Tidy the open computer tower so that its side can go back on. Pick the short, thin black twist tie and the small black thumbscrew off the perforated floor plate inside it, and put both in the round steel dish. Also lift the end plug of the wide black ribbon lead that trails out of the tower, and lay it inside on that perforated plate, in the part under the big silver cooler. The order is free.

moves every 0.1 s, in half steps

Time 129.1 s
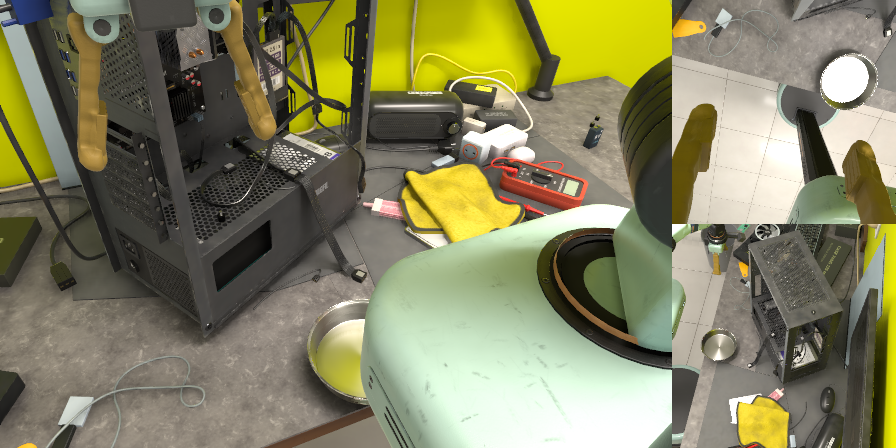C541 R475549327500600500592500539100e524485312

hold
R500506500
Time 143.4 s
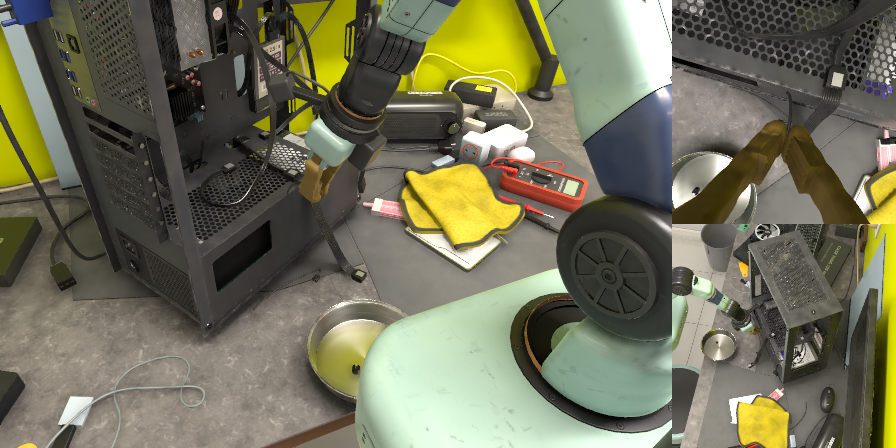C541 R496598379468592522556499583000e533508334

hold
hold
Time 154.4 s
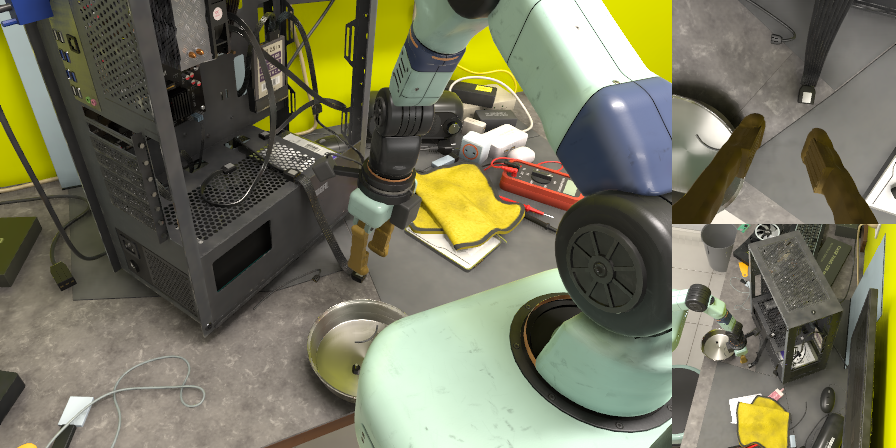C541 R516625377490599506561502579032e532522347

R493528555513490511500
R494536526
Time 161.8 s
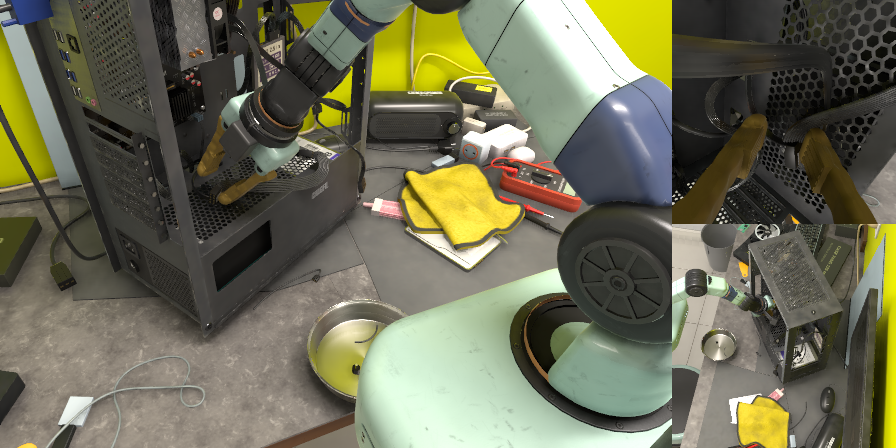C541 R465598382444580521563557447029e522518339

R496494505500500500517
R493492506
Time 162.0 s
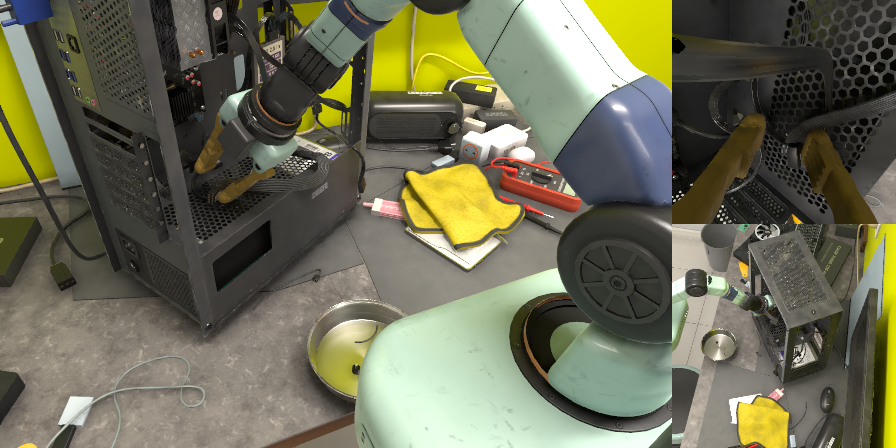C541 R465598383444580521563557447039e522519339

R493492506
R494494504
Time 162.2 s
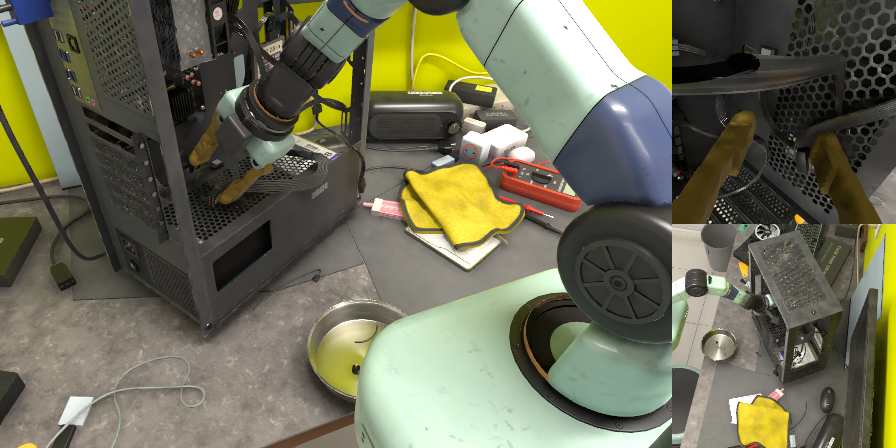C541 R464597383444580520563557447046e522519339

hold
R501496496
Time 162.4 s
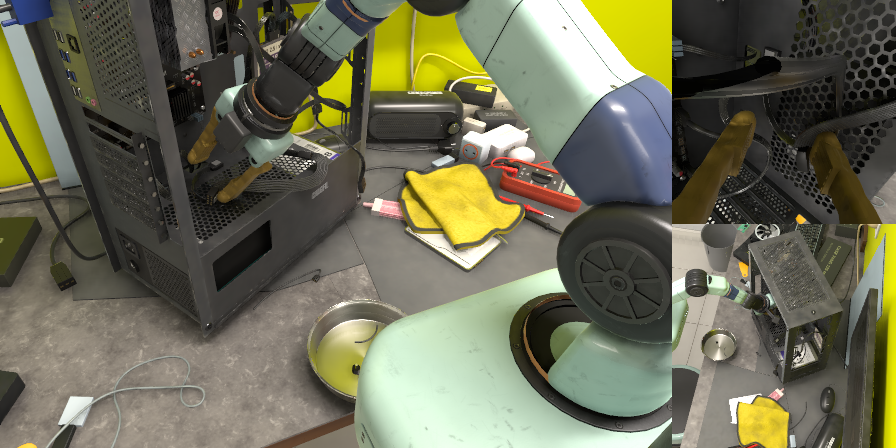C541 R464597384444580520563557447046e522519339

R506498490
R508498486
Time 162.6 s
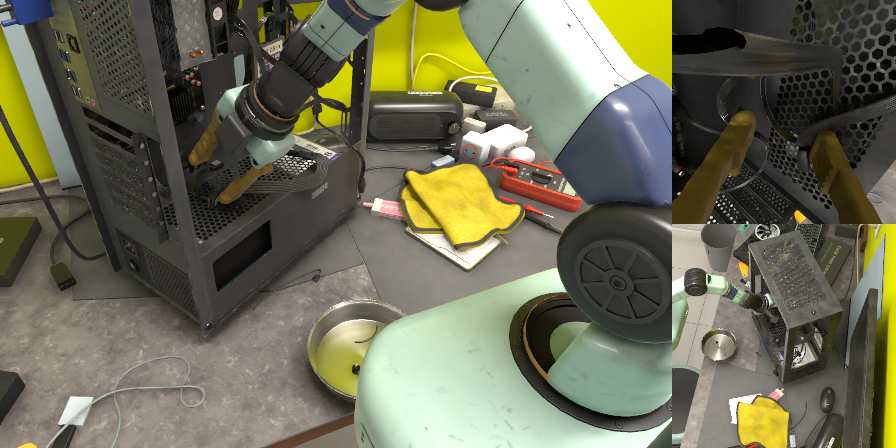C541 R464596382444580521563557447046e522518339

R508498486
R510498487
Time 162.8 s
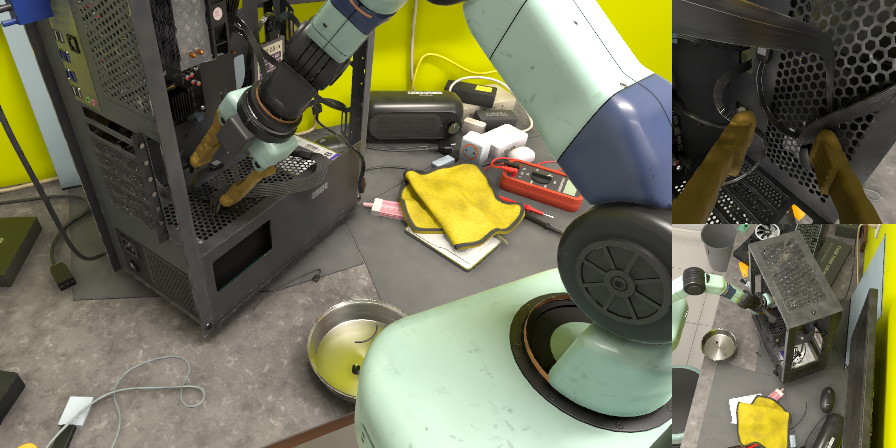C541 R465596381444580521563557447046e523517338

R510500487
R506500491
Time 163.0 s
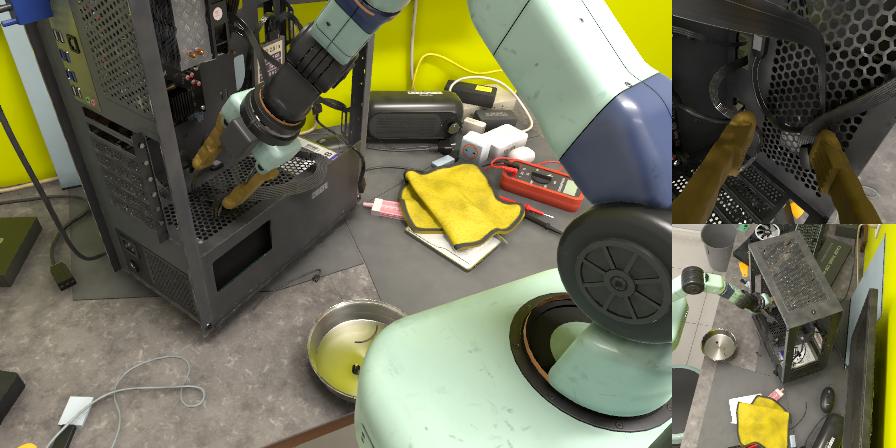C541 R466596379444580521563557447046e523516337

R501500496
hold
hold
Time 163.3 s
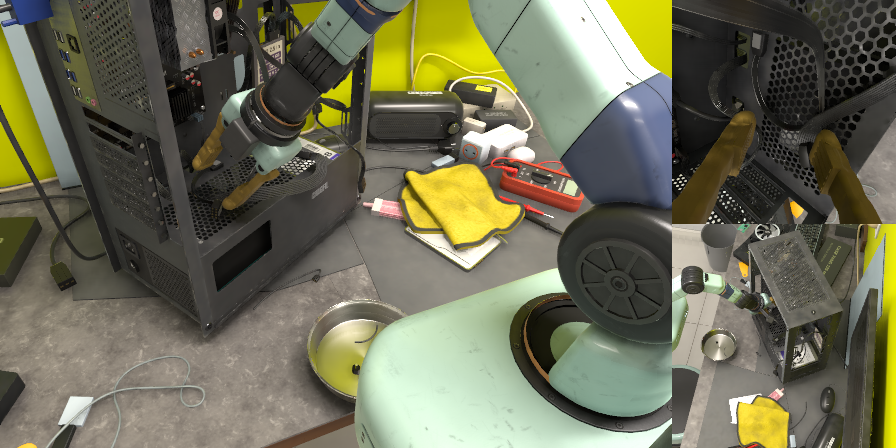C541 R466596379444580521563557447046e523515337

R506500491
R515498482
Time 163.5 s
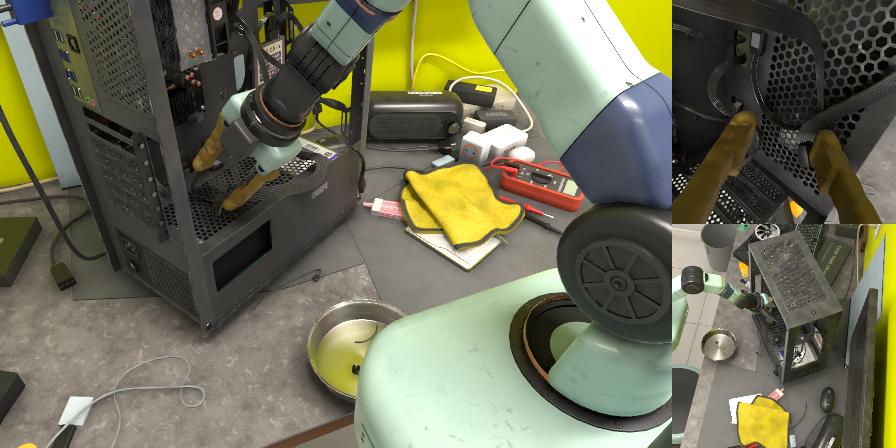C541 R466596379444580521563557447046e523515337

R530496473
R544492470497498501505
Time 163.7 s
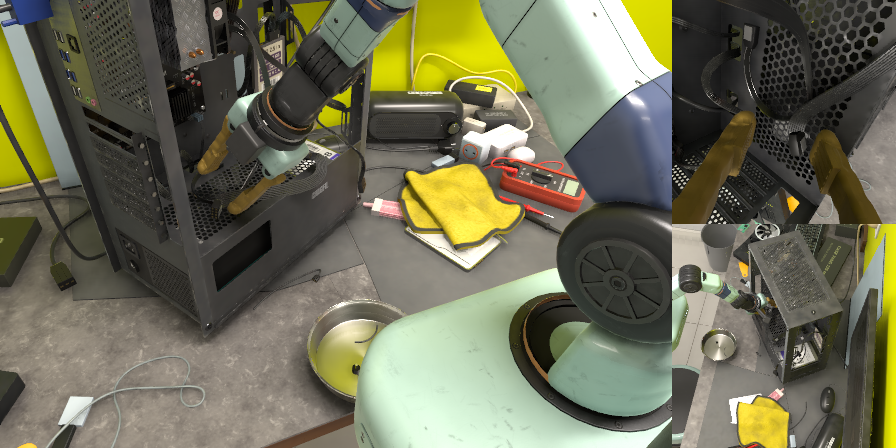C541 R469595376444580521563557447046e525512335

R558484462
R564478456497498501517
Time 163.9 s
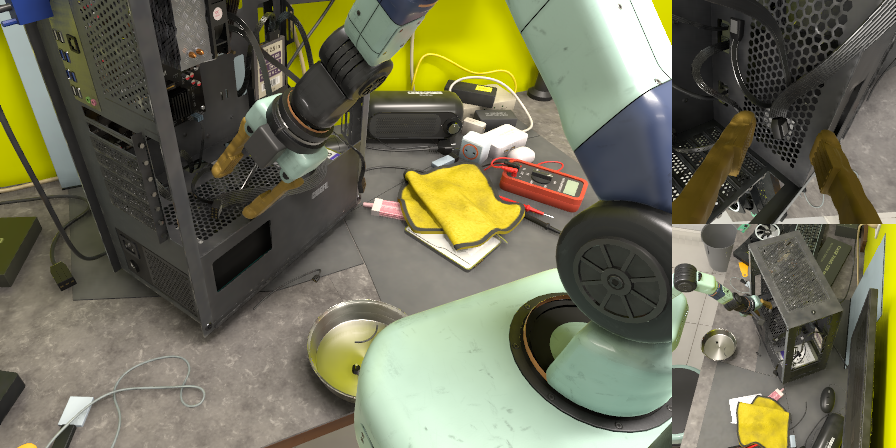C541 R475594372443580520563557447046e529509333

R568472453495498502500
R563468454495498502524
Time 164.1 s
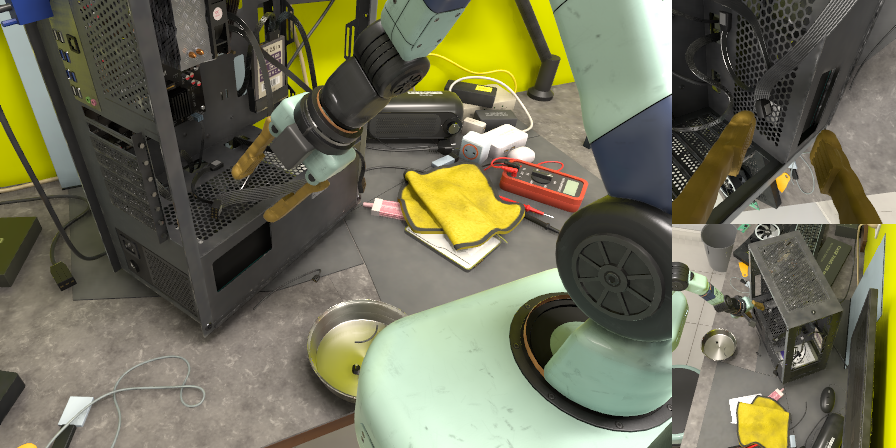C541 R482590367442579518562558447052e534504329

R549474463
R534482473
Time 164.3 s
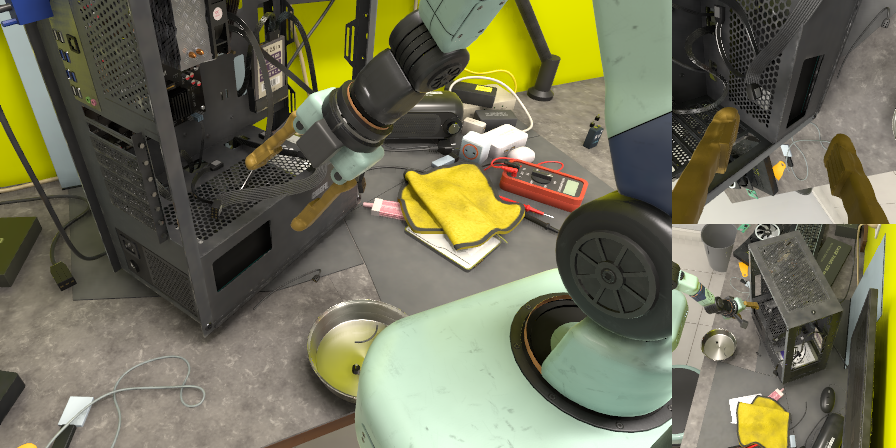C541 R488587363442579518562558447070e538501325

R518492486496498499500
R506498496
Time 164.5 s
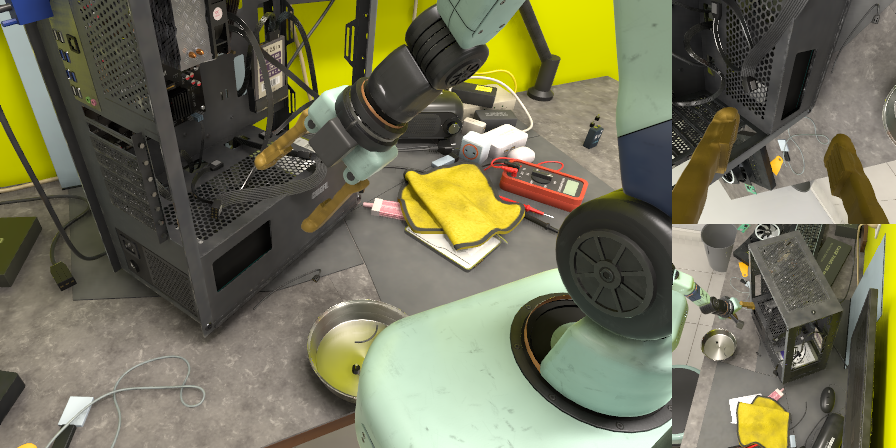C541 R490586361442579517562557447070e540500323

hold
hold
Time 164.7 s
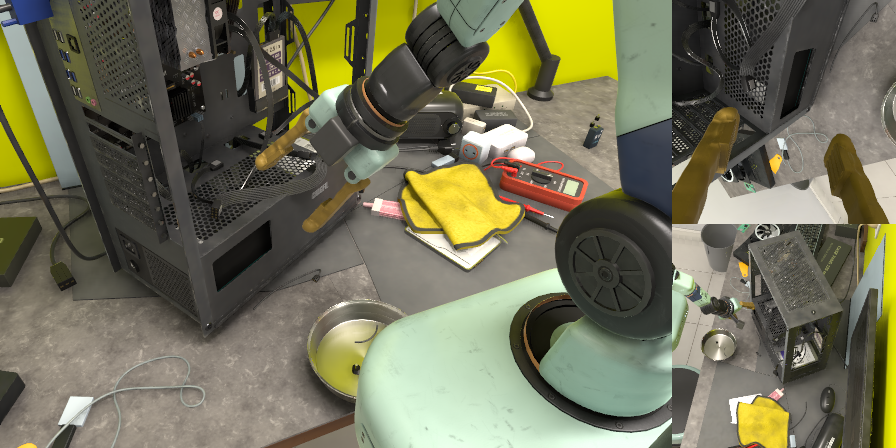C541 R490586361442580516563557447070e540500323

hold
hold
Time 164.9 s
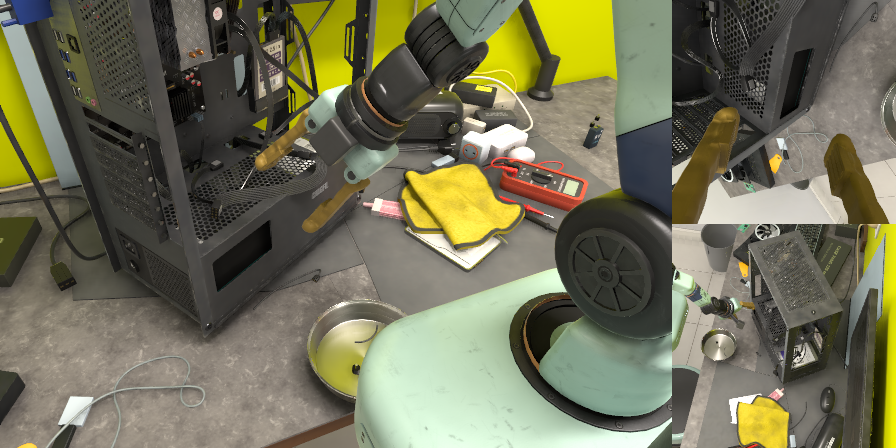C541 R490586361442580516563557447070e540500323

hold
hold
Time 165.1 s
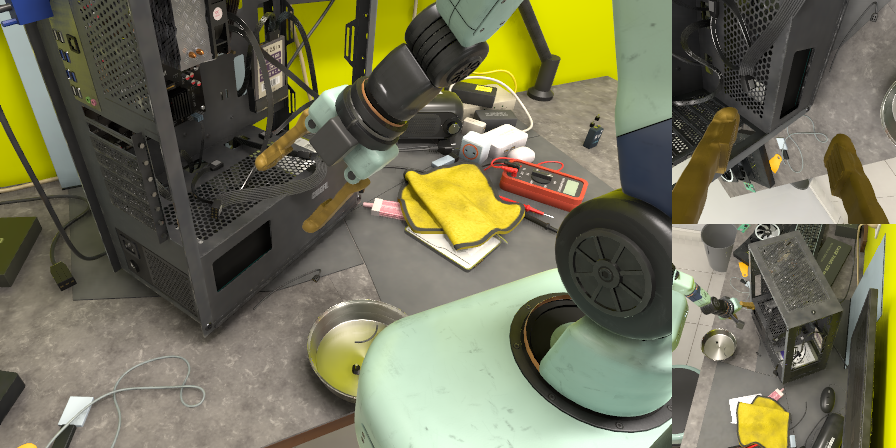C541 R490586361442580516563557447070e540500323

hold
hold
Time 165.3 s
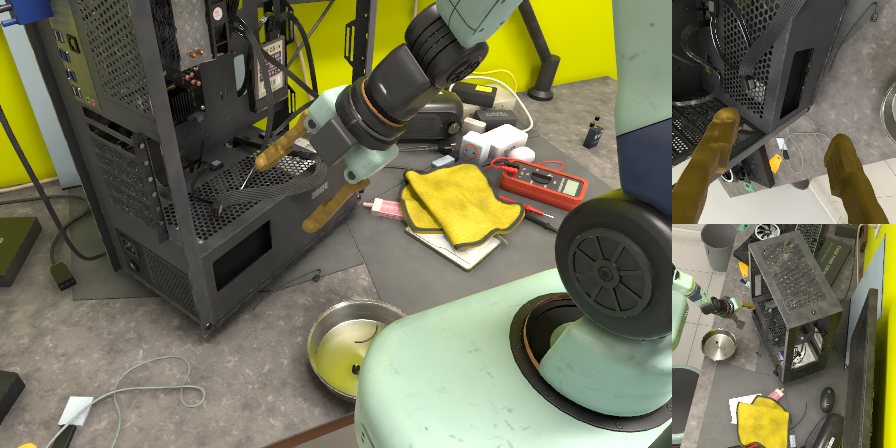C541 R490586361442580516563557447070e540500323

hold
hold
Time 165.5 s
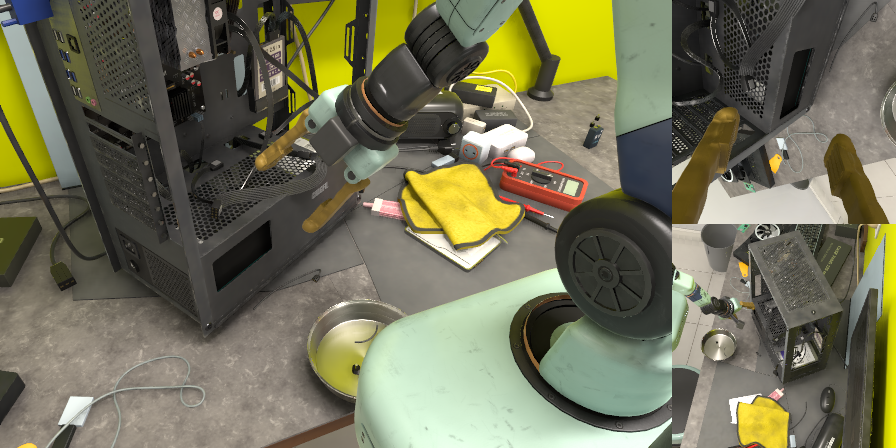C541 R490586361442580516563557447070e540500323

done
